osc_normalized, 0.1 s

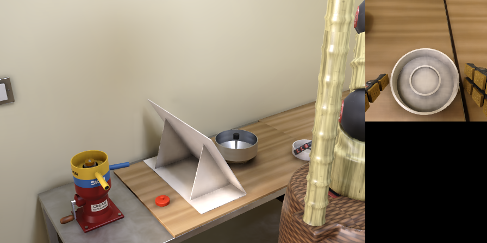R 570 -331 822, 70 10 -71, 15 -99 0, 132. Camera -569 737 1656, 82 -37 -43, -43 -90 -3

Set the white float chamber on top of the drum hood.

[0.000, 0.000, 0.000, 0.000, 0.000, 0.000, -0.67]
